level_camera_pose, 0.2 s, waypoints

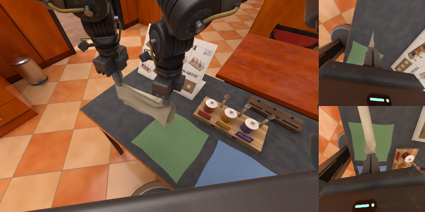R 24 343 284, 0 100 0, 43 0 90, 2. L -152 343 376, 0 100 0, 43 0 90, 2. Base. Head -7 53. Camera 585, 0 80 61, 100 0 0
R506586321500600500543500590002 L462586344500600500543500590002 B500500500 E500500

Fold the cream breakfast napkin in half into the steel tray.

R506586321500600500543500590003 L462586344500600500543500590003 B500500497
